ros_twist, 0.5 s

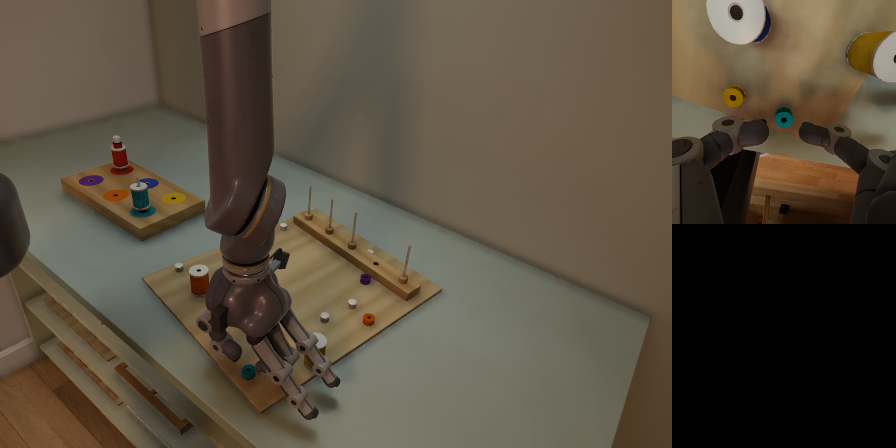R 336 -205 34, 0 0 -100, 3 -100 0, 29, tips 0 -27 158, 30 125 157, 0 25 160, -30 123 159. Base. Camera -55 -521 606, 76 37 -53, 49 -87 8

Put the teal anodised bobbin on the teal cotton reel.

twist: {linear: {x: -0.001, y: -0.001, z: -0.044}, angular: {x: 0.00, y: 0.00, z: 0.00}}
gripper: {position: 0.013}
thumb: {thumb_x: 0.000, thumb_y: 0.008, thumb_z: 0.000}
index: {index_x: 0.000, index_y: 0.000, index_z: 0.000}
middle: {middle_x: 0.000, middle_y: -0.013, middle_z: 0.000}
ring: {ring_x: 0.000, ring_y: -0.002, ring_z: 0.002}
cmd_vel: {linear: {x: 0.000, y: 0.000}, angular: {z: 0.000}}
